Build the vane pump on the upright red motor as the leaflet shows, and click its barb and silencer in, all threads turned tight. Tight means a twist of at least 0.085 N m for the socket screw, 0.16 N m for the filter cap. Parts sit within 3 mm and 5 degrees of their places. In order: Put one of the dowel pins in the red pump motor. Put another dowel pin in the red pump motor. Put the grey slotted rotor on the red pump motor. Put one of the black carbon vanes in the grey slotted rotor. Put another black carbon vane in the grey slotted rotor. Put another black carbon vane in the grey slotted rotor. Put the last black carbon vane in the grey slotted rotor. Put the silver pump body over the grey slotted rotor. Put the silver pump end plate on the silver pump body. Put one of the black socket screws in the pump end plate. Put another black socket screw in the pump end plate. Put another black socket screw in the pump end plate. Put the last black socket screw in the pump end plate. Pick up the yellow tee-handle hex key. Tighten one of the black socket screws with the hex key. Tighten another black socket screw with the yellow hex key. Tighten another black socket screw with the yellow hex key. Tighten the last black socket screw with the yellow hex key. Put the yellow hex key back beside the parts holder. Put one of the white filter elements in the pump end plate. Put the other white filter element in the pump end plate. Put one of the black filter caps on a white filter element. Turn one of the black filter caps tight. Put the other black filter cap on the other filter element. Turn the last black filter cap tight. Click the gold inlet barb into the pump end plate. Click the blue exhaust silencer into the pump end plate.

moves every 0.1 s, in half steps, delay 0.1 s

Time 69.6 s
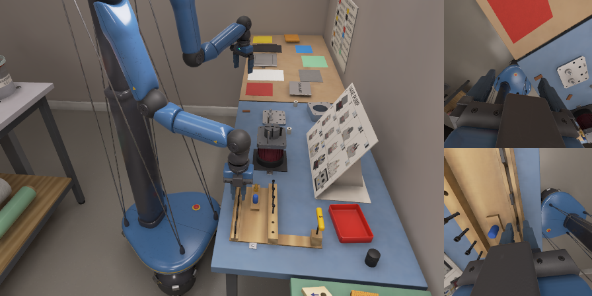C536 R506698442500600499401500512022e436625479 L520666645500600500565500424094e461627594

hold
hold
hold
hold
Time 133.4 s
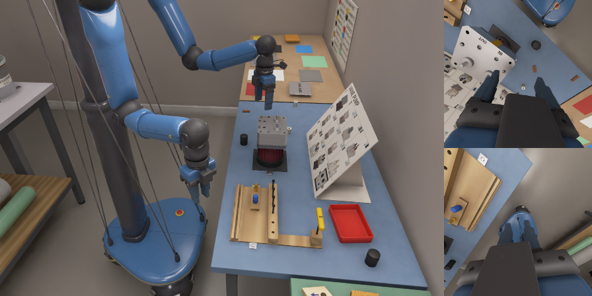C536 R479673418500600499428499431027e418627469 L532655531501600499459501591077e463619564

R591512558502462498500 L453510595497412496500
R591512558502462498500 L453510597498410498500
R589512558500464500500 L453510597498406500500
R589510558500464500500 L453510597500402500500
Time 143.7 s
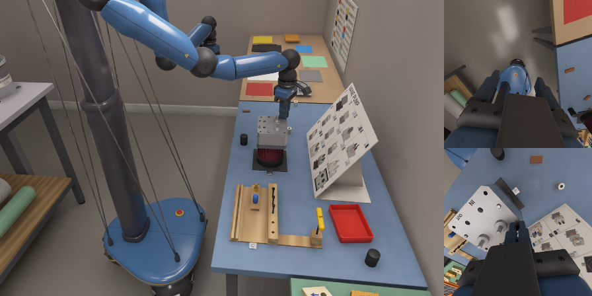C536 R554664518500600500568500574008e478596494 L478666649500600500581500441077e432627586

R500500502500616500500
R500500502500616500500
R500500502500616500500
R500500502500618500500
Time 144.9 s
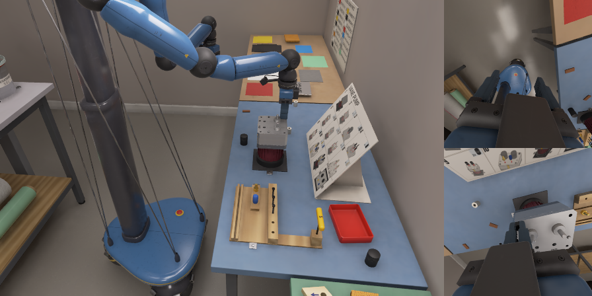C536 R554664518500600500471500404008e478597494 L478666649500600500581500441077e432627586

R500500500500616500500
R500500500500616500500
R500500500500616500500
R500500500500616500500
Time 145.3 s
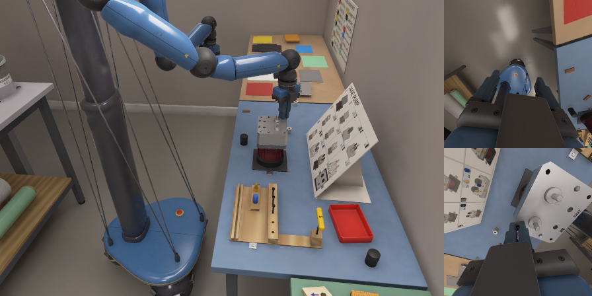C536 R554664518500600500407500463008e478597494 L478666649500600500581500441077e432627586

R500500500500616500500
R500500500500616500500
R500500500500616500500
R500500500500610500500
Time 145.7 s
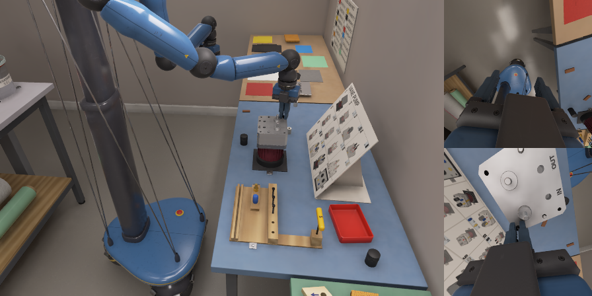C536 R554664518500600500413500549008e478597494 L478666649500600500581500441077e432627586

R498500500500568500500
hold
hold
R500500500500500500500
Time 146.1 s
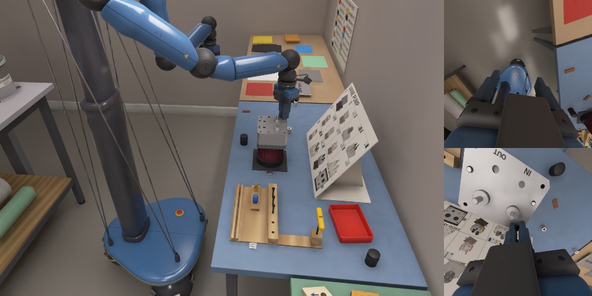C536 R554664518500600500449500586008e478597494 L478666649500600500581500441077e432627586

hold
hold
R500500500500500500510
R498500500500500500508
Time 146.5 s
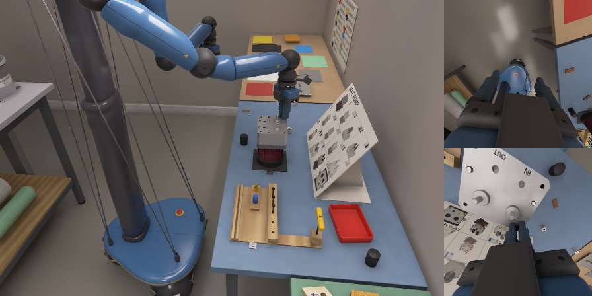C536 R554664518500600500449500586008e478597494 L478666649500600500581500441077e432627586

hold
hold
hold
hold
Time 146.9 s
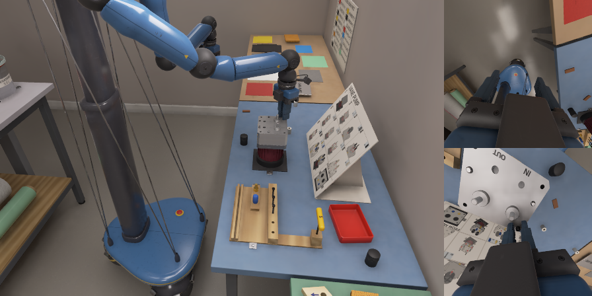C536 R554664518500600500449500586016e478597494 L478666649500600500581500441077e432627586

hold
hold
R502482500
R501464496500496500508
R497454482500484500500
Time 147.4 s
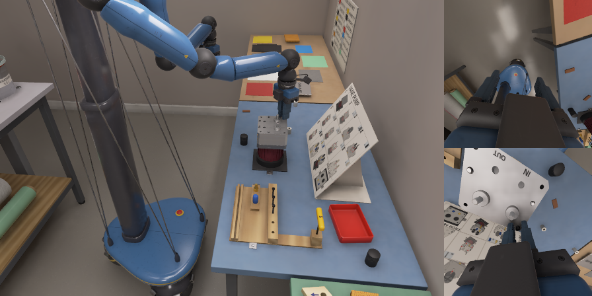C536 R554663519500600500449500586016e478597494 L478666649500600500581500441077e432627586

R493454463500470500500
R490462437500450500500
R486474417500434502500
R484490405498422502500
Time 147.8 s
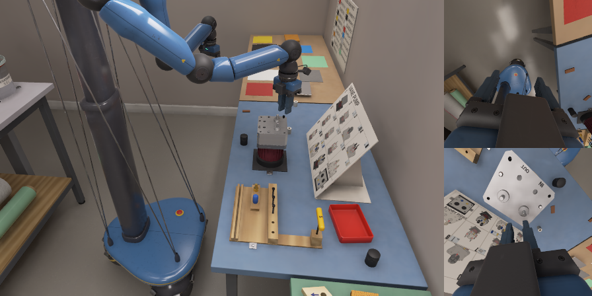C536 R553653510501600500430500572024e475601490 L478666649500600500581500441077e432627586

R481502402500412500500
R480516404500404500500
R478526408500400500500
R477532411498398500500
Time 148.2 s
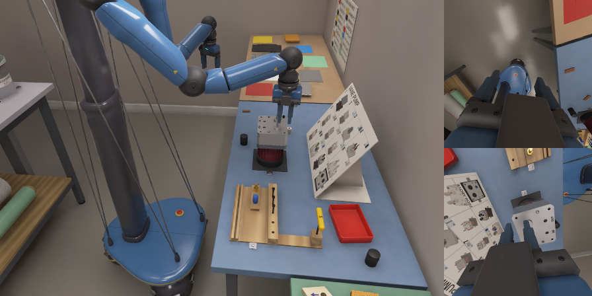C536 R549653489500600501401500514024e470607480 L478666649500600500581500441077e432627586

R477538413498398500500
R477546415500400500500
R478550419500402500500
R477556421500408500500
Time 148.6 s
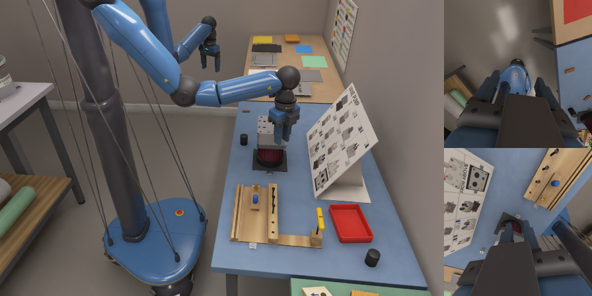C536 R544662469500600500420500441024e464612472 L478666649500600500581500441077e432627586

R477558425500416500500
R477560433498428500500
R481556443498442498500
R487542462500462500500
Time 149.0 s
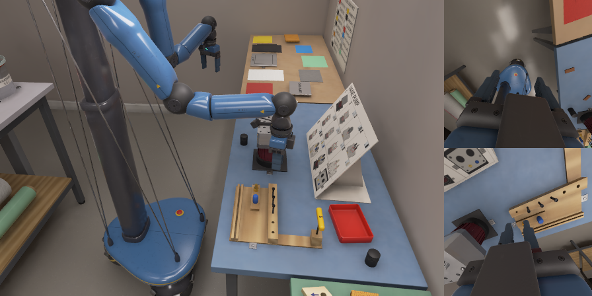C536 R538675453500600500471500404024e460614465 L478666649500600500581500441077e432627586

R492528479500478500500
R496514491
R497506496500496500500
hold
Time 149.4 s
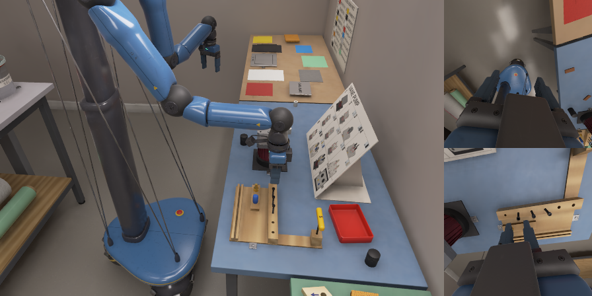C536 R536682447500600500491500400024e459614463 L478666649500600500581500441077e432627586

hold
hold
R500510500
R500524500
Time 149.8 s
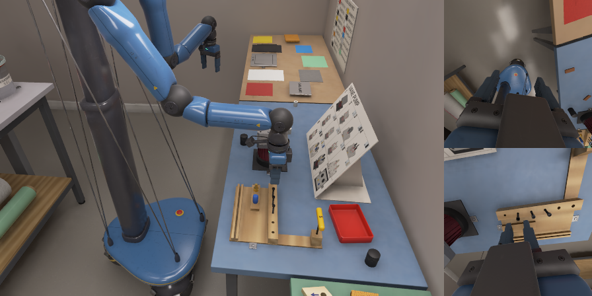C536 R536683446500600500492500400024e459614463 L478666649500600500581500441077e432627586

R498536500498502500500
R500542500
R500536500
R500526500
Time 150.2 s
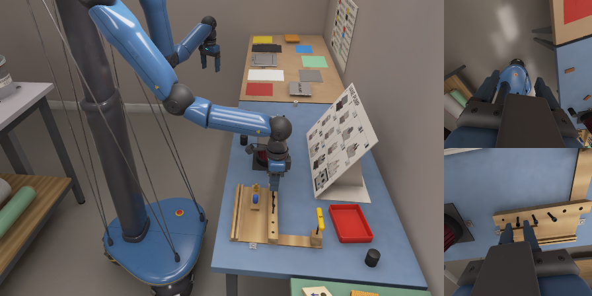C536 R536691446499600500491500400024e460613463 L478666649500600500581500441077e432627586

R500514500
hold
hold
R498500500500500500476
hold
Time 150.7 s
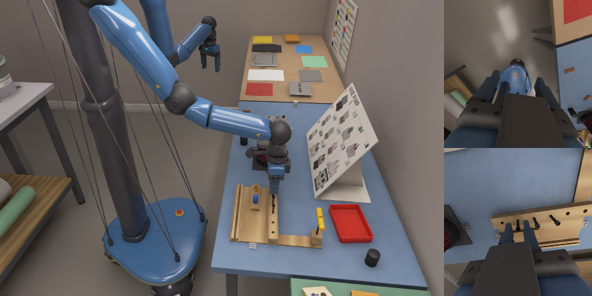C536 R536694446500600500491500400024e461613463 L478666649500600500581500441077e432627586

hold
hold
hold
hold
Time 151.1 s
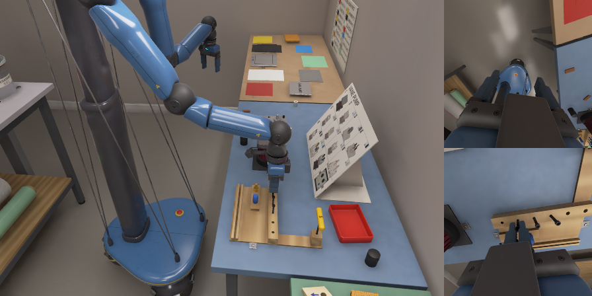C536 R536694446500600500491500400008e461613463 L478666649500600500581500441077e432627586

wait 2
R500478500
R500458500500498500500
R500450502500488500500
R503448506500472500500
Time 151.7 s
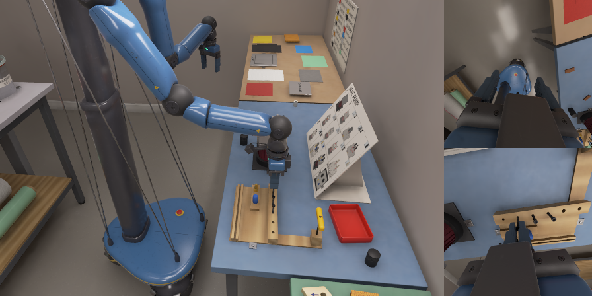C536 R536688446500600500493500400008e460614463 L478666649500600500581500441077e432627586

R507442515500442500500
R511438526500412500500
R513438536500396502500
R516440542500392502500
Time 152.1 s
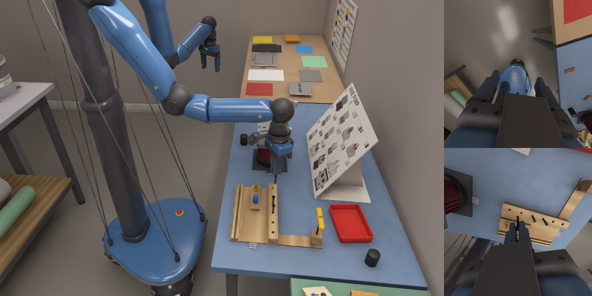C536 R538675451500600499544499410008e459615465 L478666649500600500581500441077e432627586

R517442548500390500500
R518444550502392500500
R518448552502392500500
R517454556500390500500
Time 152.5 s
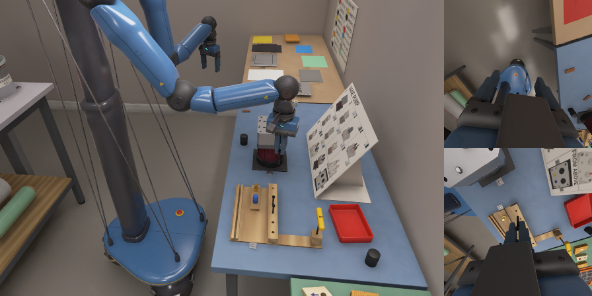C536 R542662461500600500596500473008e462613468 L478666649500600500581500441077e432627586

R518458560500392500500
R518460564500392500500
R519466566500392500500
R519472566500392500500
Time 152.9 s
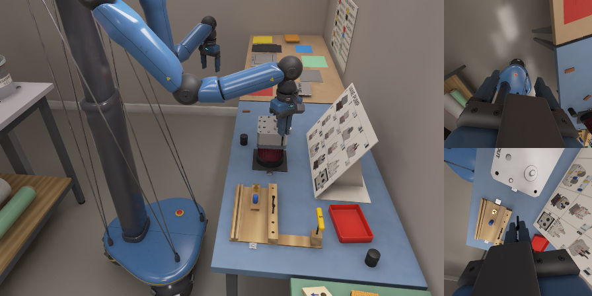C536 R546653475500600500584500554008e467610473 L478666649500600500581500441077e432627586

R519478568500394500500
R518484564500402500500
R513496544502426500500
R507506523502456500500
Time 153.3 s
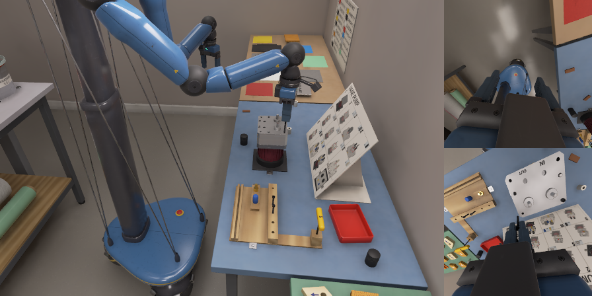C536 R550648489500600500523500597008e472606480 L478666649500600500581500441077e432627586

R502506510500480500500
R501502504500494500500
hold
hold
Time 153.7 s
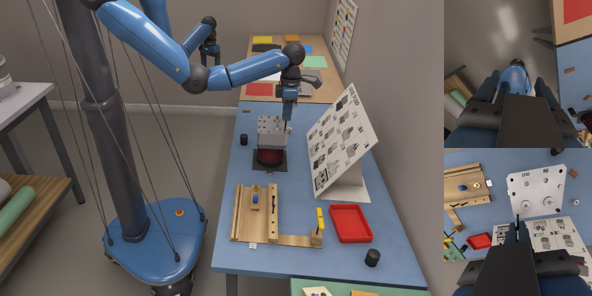C536 R551650492500600500509500600008e473605481 L478666649500600500581500441077e432627586

hold
R500504500
R500508500502500500500
R500508498
R500508498
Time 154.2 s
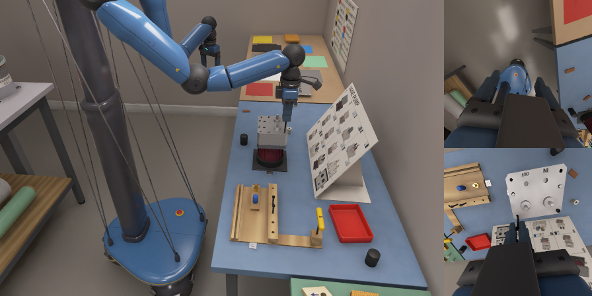C536 R551651492500600501509499600008e473605481 L478666649500600500581500441077e432627586

R498510500
R498510500
hold
hold
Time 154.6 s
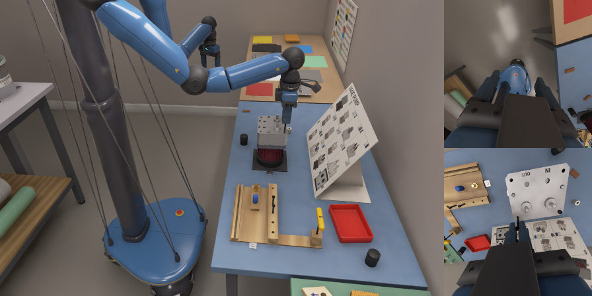C536 R551653492500600501509499600008e472605481 L478666649500600500581500441077e432627586

hold
R500512500
R500526500
R500530500
R500530500
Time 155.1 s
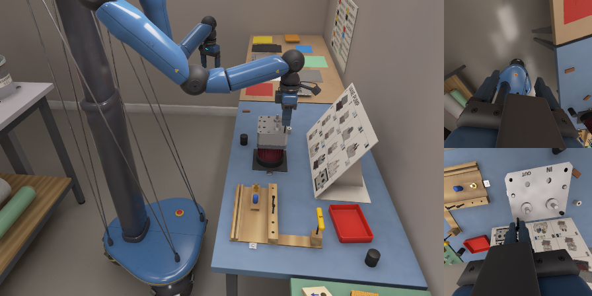C536 R551656492500600501509499600008e472605481 L478666649500600500581500441077e432627586

R500528500
R498526500
R500520500
R498514498
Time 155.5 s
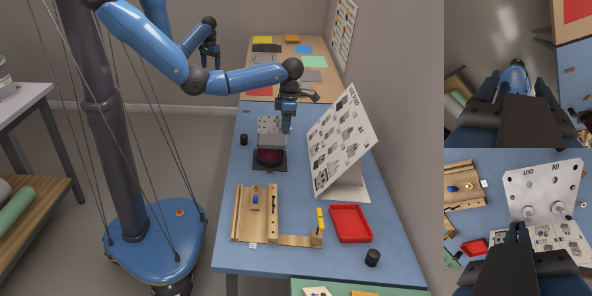C536 R551662492500600501509499600008e471606481 L478666649500600500581500441077e432627586

hold
R500500500
hold
hold
R500500500500550500500
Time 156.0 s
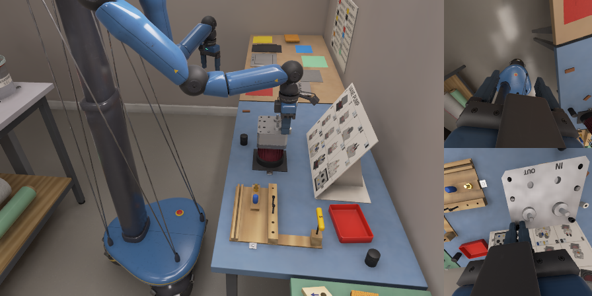C536 R551664492500600501509499600008e471606481 L478666649500600500581500441077e432627586

R500500500500600500500
R500500500500614500500
R498500500500616500500
R498500500498616500500
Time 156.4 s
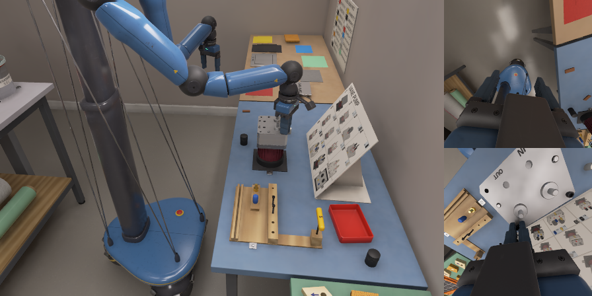C536 R551664491501600501564499577008e471606481 L478666649500600500581500441077e432627586

R498500500498616500500
R498500502500618500500
R498500502500618500500
R500500502500616500500
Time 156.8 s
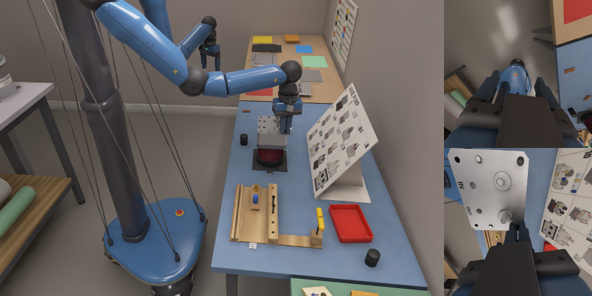C536 R550664491501600499600499498008e471606481 L478666649500600500581500441077e432627586

R500500502500616500500
R500500502500616500500
R500500502500616500500
R500500502500616498500
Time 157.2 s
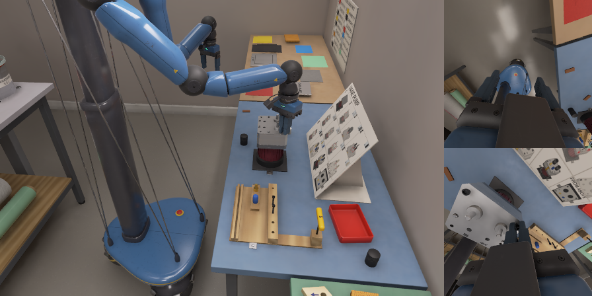C536 R550664491500600499560499420008e471606481 L478666649500600500581500441077e432627586

R500500502500618498500
R502500502500618500500
R502500502500616500500
R502500502500616498500
